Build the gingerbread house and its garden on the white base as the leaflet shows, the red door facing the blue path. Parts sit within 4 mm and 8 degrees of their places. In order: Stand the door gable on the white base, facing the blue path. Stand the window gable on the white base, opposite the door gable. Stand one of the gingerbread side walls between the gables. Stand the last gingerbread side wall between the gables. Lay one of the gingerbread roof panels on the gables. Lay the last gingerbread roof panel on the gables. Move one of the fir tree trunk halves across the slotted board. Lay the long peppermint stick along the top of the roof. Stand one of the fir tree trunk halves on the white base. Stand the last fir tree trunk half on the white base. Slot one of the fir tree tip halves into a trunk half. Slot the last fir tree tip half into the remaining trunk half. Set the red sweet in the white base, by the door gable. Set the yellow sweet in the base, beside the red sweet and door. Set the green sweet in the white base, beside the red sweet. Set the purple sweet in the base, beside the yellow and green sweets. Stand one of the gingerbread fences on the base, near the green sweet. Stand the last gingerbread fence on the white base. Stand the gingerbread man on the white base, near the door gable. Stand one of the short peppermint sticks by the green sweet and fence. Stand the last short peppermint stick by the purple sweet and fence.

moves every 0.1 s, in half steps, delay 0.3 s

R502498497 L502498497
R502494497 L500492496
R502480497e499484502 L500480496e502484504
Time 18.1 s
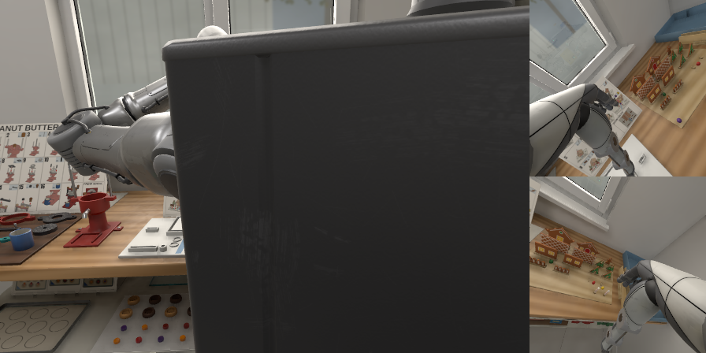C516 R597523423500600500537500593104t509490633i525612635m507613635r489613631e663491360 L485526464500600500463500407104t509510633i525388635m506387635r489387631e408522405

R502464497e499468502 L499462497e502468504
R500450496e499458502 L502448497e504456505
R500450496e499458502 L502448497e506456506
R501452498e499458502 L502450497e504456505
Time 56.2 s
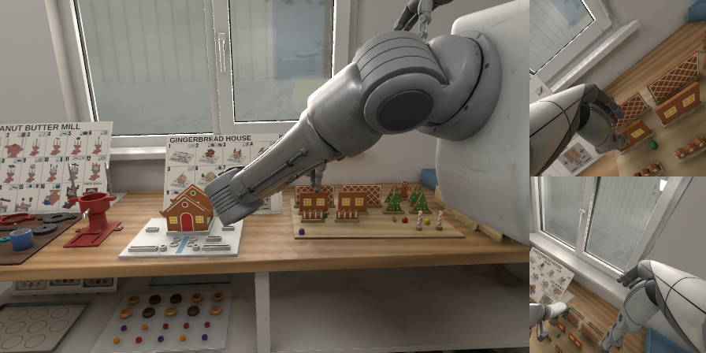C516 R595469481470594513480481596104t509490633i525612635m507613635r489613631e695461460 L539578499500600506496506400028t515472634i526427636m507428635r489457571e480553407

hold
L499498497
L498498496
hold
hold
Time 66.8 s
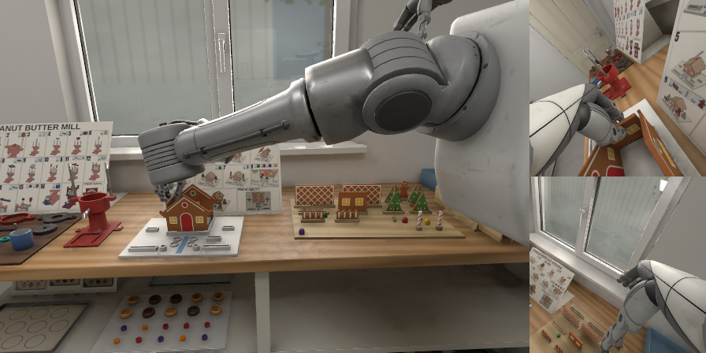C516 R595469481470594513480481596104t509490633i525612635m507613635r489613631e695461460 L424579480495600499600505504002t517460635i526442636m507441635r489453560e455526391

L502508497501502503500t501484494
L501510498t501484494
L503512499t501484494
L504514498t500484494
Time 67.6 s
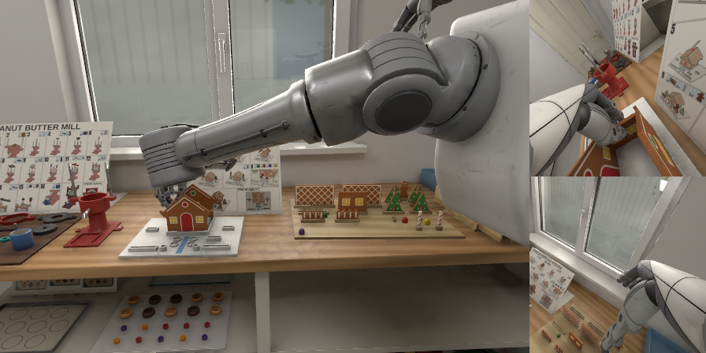C516 R595469481470594513480481596104t509490633i525612635m507613635r489613631e695461460 L424584480493600500600507502002t517460635i526442636m507441635r489453560e455527390

Lt500484494
L501498498t500491497i499505498m500504498
Lt500499500i500501500m500501500
L502500497t500501500i500499500m500499500
L504498498
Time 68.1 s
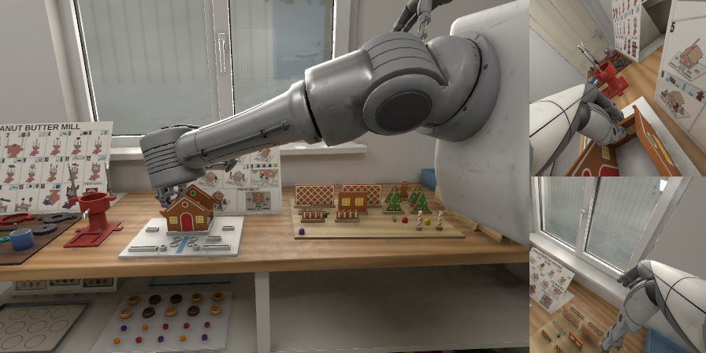C516 R595469481470594513480481596104t509490633i525612635m507613635r489613631e695461460 L424585480493600500600507502002t517460635i526442636m507441635r489453560e456527390

Lt500501500i500499500m500499500
Li500499500m500499500
L501496498t499504500i500495500m500495500
L501494498t499507500i499490500m500492500r500502505
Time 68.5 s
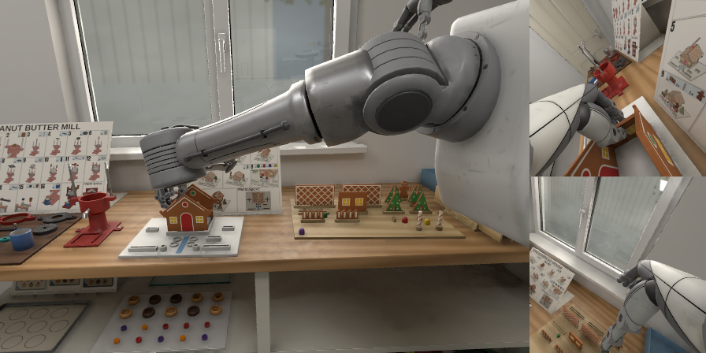C516 R595469481470594513480481596104t509490633i525612635m507613635r489613631e695461460 L424585480493600500600507502005t516462635i526440636m507440636r489453560e456528390

L504486498t499509499i499489499m500490500r500503507
L504472498i500491499m500492500r500503507
L507456497r500501506
L513440498500502500500t500501500
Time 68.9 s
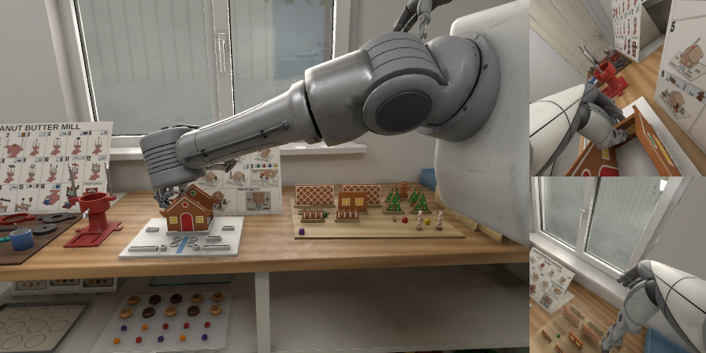C516 R595469481470594513480481596104t509490633i525612635m507613635r489613631e695461460 L423584480493600500600507502017t516467635i526434636m507434635r489454563e456528390

L530430501500508500500r500500503
L558430504500516500500e491468499
L585442506500524500500
L601462506498530499500
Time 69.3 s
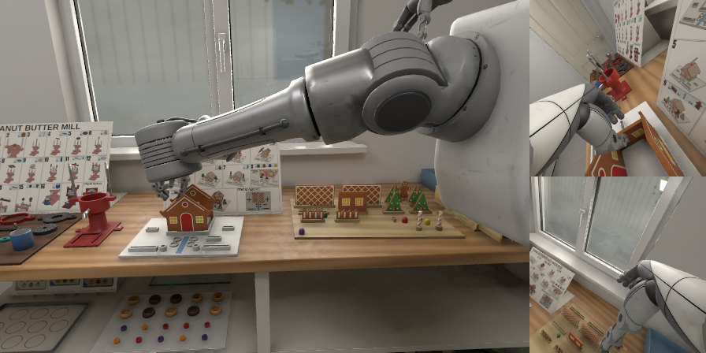C516 R595469481470594513480481596104t509490633i525612635m507613635r489613631e695461460 L425574480493600500600507501028t515472634i526427635m507427635r489456570e454524390

L610482510498534499500
L611496513499536497500
L614502512499536497500e510514518
L614504512498536499500e512512523
